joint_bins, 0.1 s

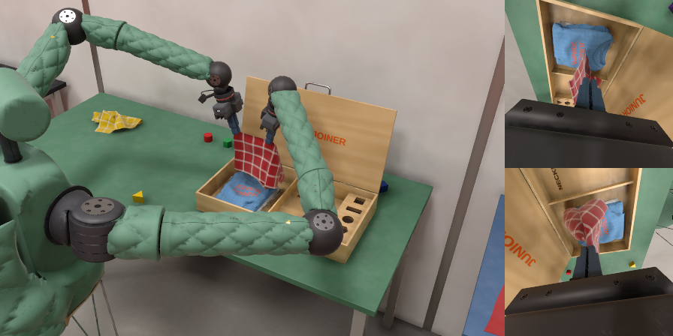R joints 81 59 -63 106 97 -96 -46, 760 -333 281, 8 24 -97, -100 -4 -9, 2. L joints 122 10 -115 93 121 -57 -17, 754 -201 281, 9 -24 -97, 100 4 8, 2. Torso joints 601. Base. Camera -530 -1064 1172, 70 44 -56, 53 -85 0

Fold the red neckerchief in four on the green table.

128 128 128 128 128 128 128 11 128 128 128 128 128 128 128 10 128 128 113 128
